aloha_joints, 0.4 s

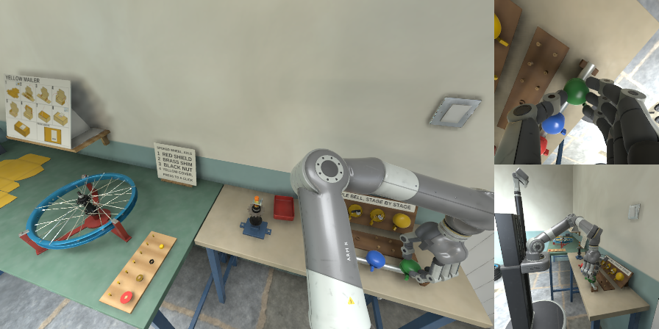R joints -23 58 -88 114 34 91 40, 437 -290 88, 0 0 -100, -90 -44 0, 32, tips 0 -29 175, 30 24 177, 0 27 177, -30 23 177. Torso joints 652. Base. Camera 24 176 734, 76 17 -62, 22 -98 0
[-0.404, 1.020, -1.539, 1.987, 0.599, 1.590, 0.696, 0.21, 0.000, -0.029, 0.175, 0.030, 0.024, 0.177, 0.000, 0.027, 0.177, -0.030, 0.023, 0.177, 0.652, 0.000, 0.000, 0.000]

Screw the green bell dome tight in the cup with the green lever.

[-0.398, 1.031, -1.548, 1.950, 0.545, 1.606, 0.719, 0.21, 0.000, -0.030, 0.175, 0.030, 0.025, 0.177, 0.000, 0.027, 0.177, -0.030, 0.024, 0.178, 0.652, 0.000, 0.000, 0.000]
